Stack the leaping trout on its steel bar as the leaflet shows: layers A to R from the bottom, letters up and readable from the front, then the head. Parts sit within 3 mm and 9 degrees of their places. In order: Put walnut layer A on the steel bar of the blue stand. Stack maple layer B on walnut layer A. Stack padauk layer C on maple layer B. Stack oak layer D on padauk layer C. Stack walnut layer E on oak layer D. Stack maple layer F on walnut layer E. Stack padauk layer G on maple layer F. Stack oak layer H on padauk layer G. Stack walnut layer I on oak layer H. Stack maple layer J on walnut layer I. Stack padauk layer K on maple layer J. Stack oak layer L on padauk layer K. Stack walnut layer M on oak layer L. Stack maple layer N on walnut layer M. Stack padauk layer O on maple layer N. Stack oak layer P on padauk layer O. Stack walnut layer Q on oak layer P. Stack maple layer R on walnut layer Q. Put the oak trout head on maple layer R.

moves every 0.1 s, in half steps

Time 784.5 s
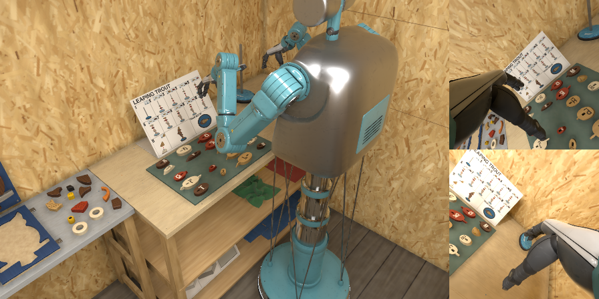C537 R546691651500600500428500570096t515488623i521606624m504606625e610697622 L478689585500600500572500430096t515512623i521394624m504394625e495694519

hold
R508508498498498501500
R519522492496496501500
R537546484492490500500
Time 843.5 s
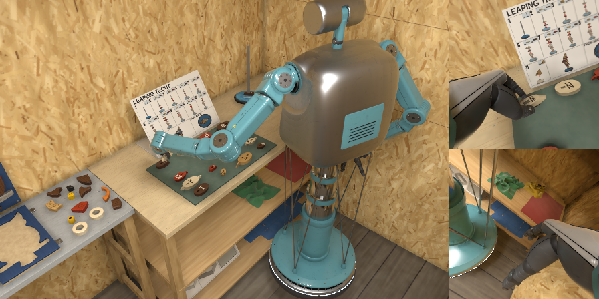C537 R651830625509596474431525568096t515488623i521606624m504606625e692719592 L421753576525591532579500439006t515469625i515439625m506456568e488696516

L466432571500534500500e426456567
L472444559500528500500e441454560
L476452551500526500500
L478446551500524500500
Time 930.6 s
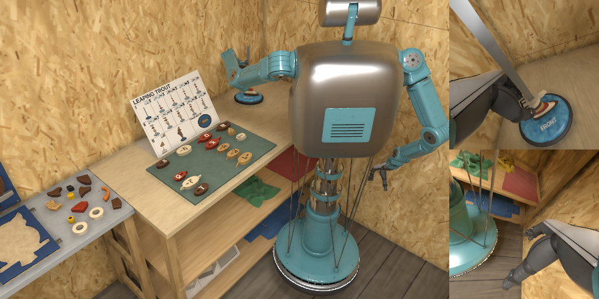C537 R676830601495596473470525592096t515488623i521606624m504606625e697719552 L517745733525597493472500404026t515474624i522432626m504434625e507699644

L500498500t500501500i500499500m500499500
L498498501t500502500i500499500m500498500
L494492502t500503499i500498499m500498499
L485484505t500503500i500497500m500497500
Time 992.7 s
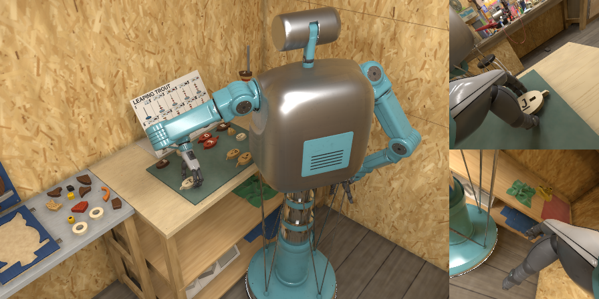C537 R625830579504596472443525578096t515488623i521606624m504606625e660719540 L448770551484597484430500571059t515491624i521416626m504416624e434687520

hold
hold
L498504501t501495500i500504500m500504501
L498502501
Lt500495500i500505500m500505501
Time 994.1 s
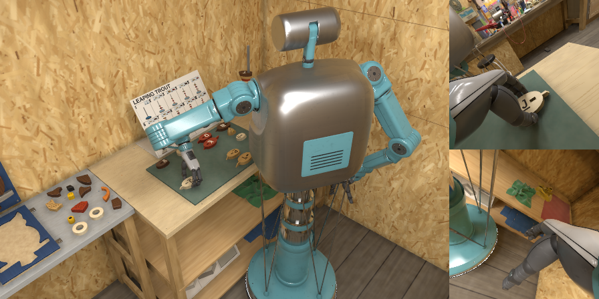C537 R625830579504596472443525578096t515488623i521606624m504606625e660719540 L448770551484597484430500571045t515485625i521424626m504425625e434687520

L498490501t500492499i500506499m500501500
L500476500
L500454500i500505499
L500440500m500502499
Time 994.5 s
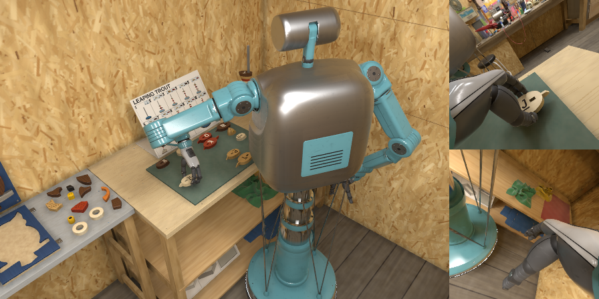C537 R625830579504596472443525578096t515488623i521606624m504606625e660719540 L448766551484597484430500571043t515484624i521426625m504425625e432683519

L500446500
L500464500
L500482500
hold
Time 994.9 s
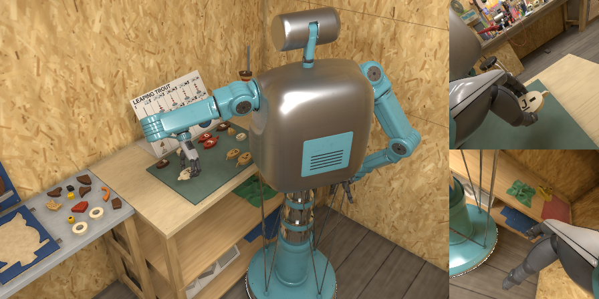C537 R625830579504596472443525578096t515488623i521606624m504606625e660719540 L448756551483597484430500571043t515484624i521426625m504425625e431677518

hold
hold
L495490512500490500500
L489478526500478500500
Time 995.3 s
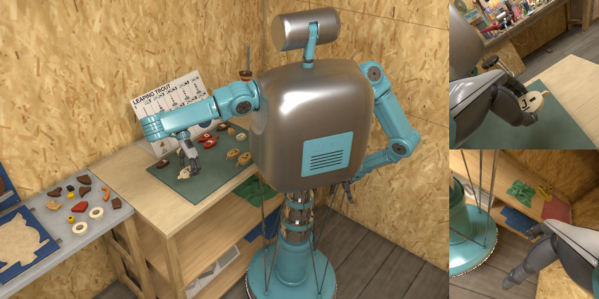C537 R625830579504596472443525578096t515488623i521606624m504606625e660719540 L447755552484597483426500567043t515484624i521426625m504425625e431677518

L479458548500460500500
L472442565500442500500
L467430577500432500500
L465426582500428500500
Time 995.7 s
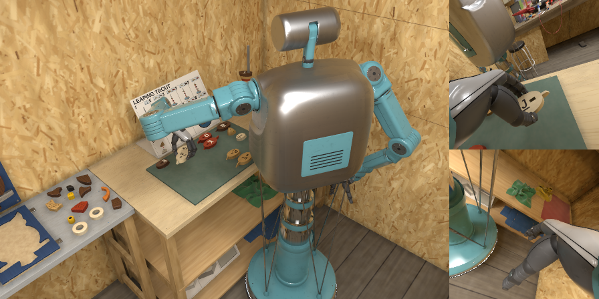C537 R625830579504596472443525578096t515488623i521606624m504606625e660719540 L442744564491597479407500537043t515484624i521426625m504425625e430676521

L463426585500426500500t501493500
L465426582500426500500
L465428578500430500500e496492522
L469434570500436500500
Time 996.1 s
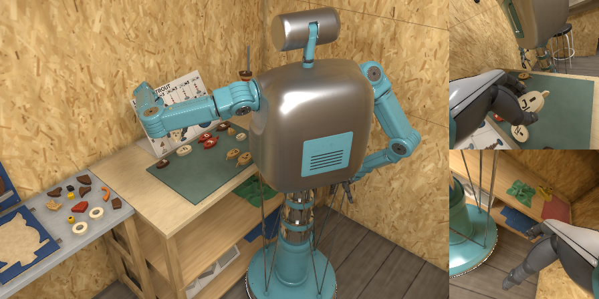C537 R625830579504596472443525578096t515488623i521606624m504606625e660719540 L435726583506597477402500478043t515484625i521426625m504425625e430677526

L477450553500452500500
L485470534501470502500
L493486517501486502500
hold
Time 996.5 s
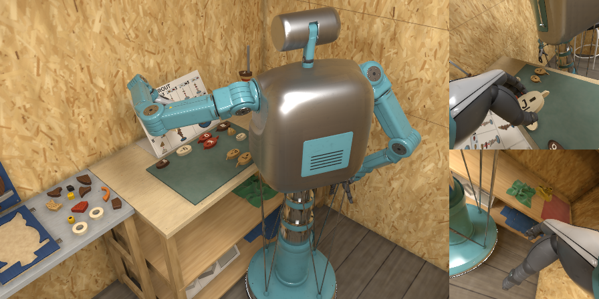C537 R625830579504596472443525578096t515488623i521606624m504606625e660719539 L432720590510597479409500459043t515484625i521426625m504425625e430676529

L500500500502500499500
hold
hold
B500499499
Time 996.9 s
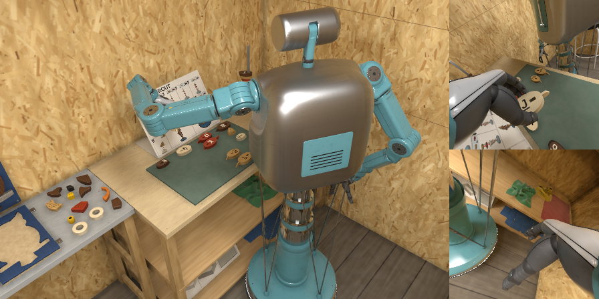C537 R625830579504596472443525578096t515488623i521606624m504606625e660719539 L432720590510597479409501459043t515484625i521426625m504425625e430676528

B503497492
B509492479
B514485464
B519479451
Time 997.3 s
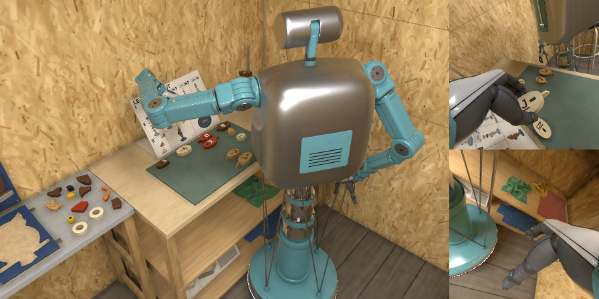C537 R632829580502596472449525583096t515488623i521606624m504606625e662719538 L440721606508597479406501467043t515484625i521426625m504425625e432676541

B522475441
B524472434
B526471430
B526471430
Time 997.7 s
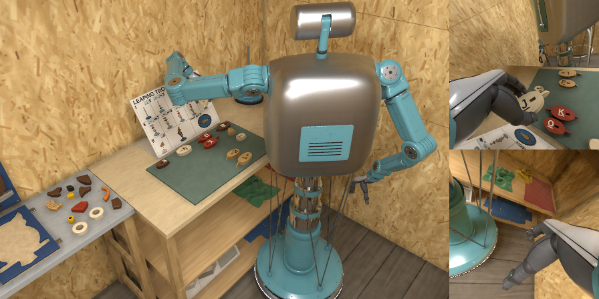C537 R649829578496596472467525591096t515488623i521606624m504606625e670719531 L467720644504597477401501487043t515484625i521426625m504425625e445676580

B524472433
B522474440
B519479450
B514485462
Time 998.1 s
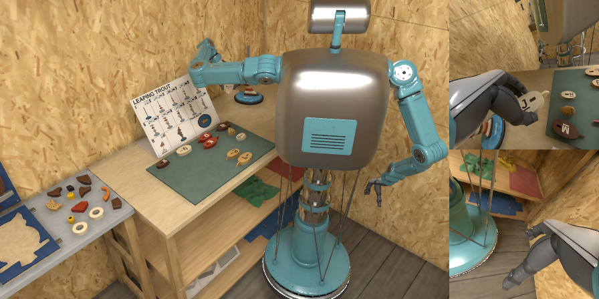C537 R662830575491596473482525595096t515488623i521606624m504606625e676719524 L493720668500597477400500503043t515484625i521426625m504425625e464676614

B509491476
B504496490
hold
hold
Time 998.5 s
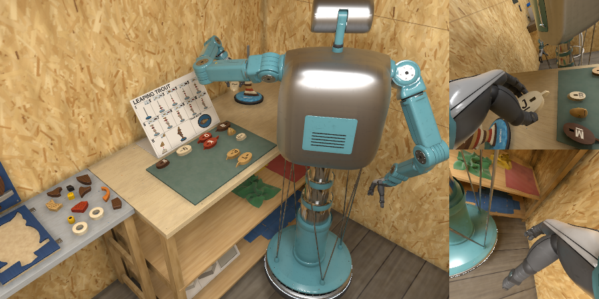C537 R665830574490596474487525596096t515488623i521606624m504606625e677719522 L501720674499597477400500507043t515484625i521426625m504425625e469676621

hold
hold
hold
L502488512500490500500
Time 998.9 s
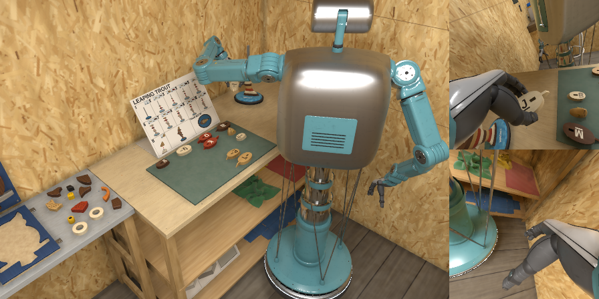C537 R665830574491596474487525596096t515488623i521606624m504606625e677719522 L500720674499597477400501506043t515484625i521426625m504425625e469676621

L503474530500476500500
L507454556500456500500
L509438577500438500500
L511426591500428500500
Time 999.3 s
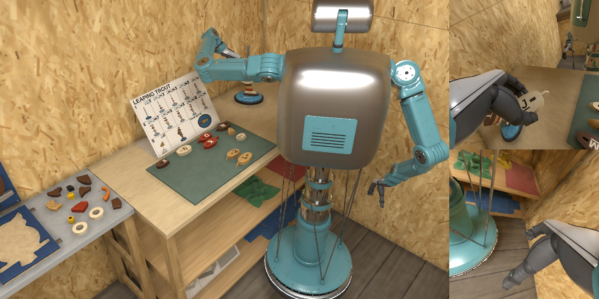C537 R665830574491596474487525596096t515488623i521606624m504606625e677719522 L502709688507597478404500471043t515484625i521426625m504425625e471675625

L511420595501424502500
L511418597501420502500
L513420596500420500500
L513428596502426499500
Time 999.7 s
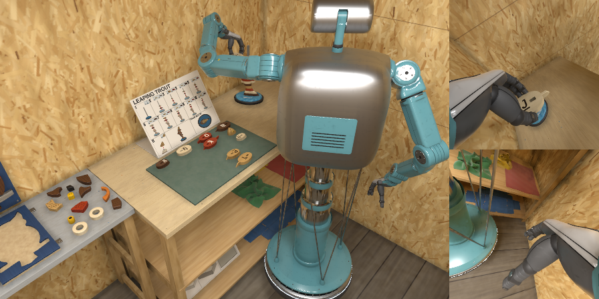C537 R665830574491596474487525596096t515488623i521606624m504606625e677719522 L505692708518597484435500424043t515484625i521426625m504425625e475673632

L512438595503434501500
L512460595503446501500
L514480592503460501500
L513496588501470502500
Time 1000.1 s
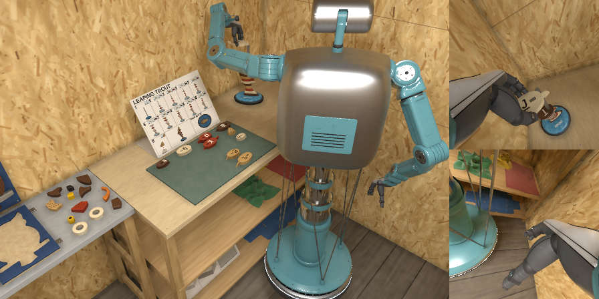C537 R665830574491596474487525596096t515488623i521606624m504606625e677719522 L508685728522597492466500406043t515484625i521426625m504425625e485669644

L512502580501476502500t502493499i499504500
L508504560503482501500
L505504538503488501500
L501502518
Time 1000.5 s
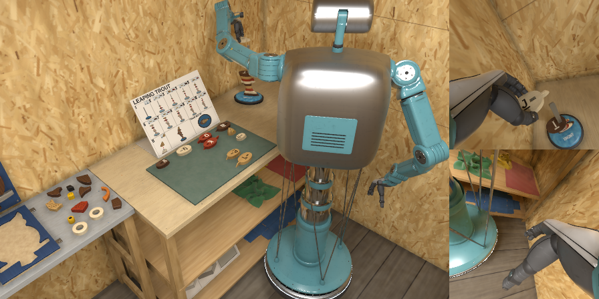C537 R665830574491596474487525596096t515488623i521606624m504606625e677719522 L510685739523597495477500403043t516483625i521425626m504425625e495664652

hold
L501500502501500502500
hold
L500500500t499494499i500506499
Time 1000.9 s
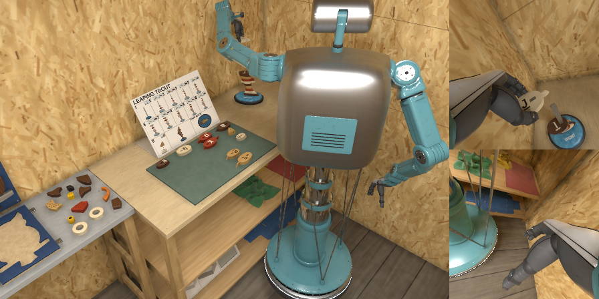C537 R665830574491596474487525596096t515488623i521606624m504606625e677719522 L510685740522597495478500403043t516483625i521426626m504425625e496664653

hold
hold
hold
hold
L497500499
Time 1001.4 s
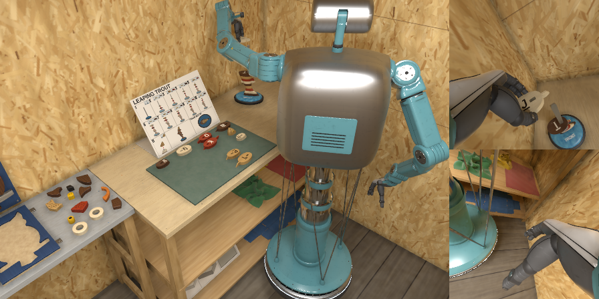C537 R665830574491596474487525596096t515488623i521606624m504606625e677719522 L510685740522597495478500403043t515484624i521426626m504425625e496664653

hold
hold
hold
L507500496501500502500
